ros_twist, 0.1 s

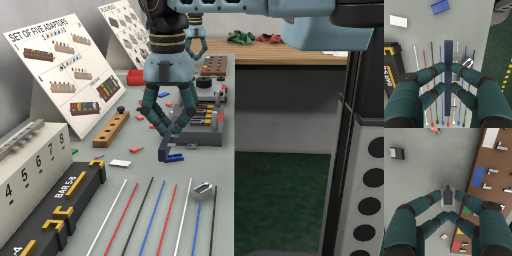R 403 -658 44, -1 0 -100, -99 -16 0, 14, tips 19 -15 130, 19 15 131, -19 6 127, -19 -6 127. L 355 347 136, 0 0 -100, -100 1 0, 5, tips 18 11 130, 19 -10 130, -19 -10 130, -19 11 130. Base. Camera 250 968 392, 10 -92 -39, -99 -10 -2

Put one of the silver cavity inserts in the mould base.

right_twist: {linear: {x: -0.001, y: 0.009, z: 0.106}, angular: {x: 0.01, y: 0.01, z: 0.04}}
right_gripper: {position: 0.000}
right_thumb: {thumb_x: 0.000, thumb_y: 0.000, thumb_z: 0.000}
right_index: {index_x: 0.000, index_y: 0.012, index_z: 0.012}
right_middle: {middle_x: 0.000, middle_y: 0.011, middle_z: 0.005}
right_ring: {ring_x: 0.000, ring_y: -0.011, ring_z: 0.005}
left_twist: {linear: {x: 0.000, y: -0.003, z: 0.001}, angular: {x: 0.00, y: 0.00, z: 0.00}}
left_gripper: {position: 0.000}
left_thumb: {thumb_x: 0.000, thumb_y: 0.000, thumb_z: 0.000}
left_index: {index_x: 0.000, index_y: 0.000, index_z: 0.000}
left_middle: {middle_x: 0.000, middle_y: 0.000, middle_z: 0.000}
left_ring: {ring_x: 0.000, ring_y: 0.000, ring_z: 0.000}
cmd_vel: {linear: {x: 0.000, y: 0.000}, angular: {z: 0.00}}
